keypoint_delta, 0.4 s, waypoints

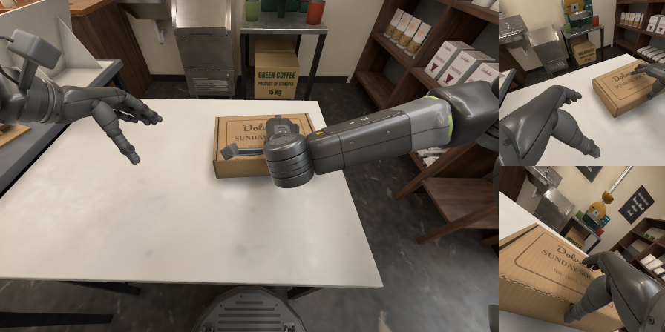R 62 373 371, 3 92 38, 7 -39 92, 96, tips 15 -12 123, 21 106 124, 4 106 125, -13 107 121, -27 103 103. L -209 261 287, 42 91 -1, -2 0 -100, 96, tips 15 12 123, 21 -105 125, 4 -106 125, -12 -107 122, -27 -102 104. Base. Head 0 43. Camera 424, 0 78 62, 100 0 0

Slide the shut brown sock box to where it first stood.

R482500545497499502502498501t501501501i500500500m500500500r500500500l500502499 L500500500t500500500i500499500m500500500r500501500l499497498 B500500500
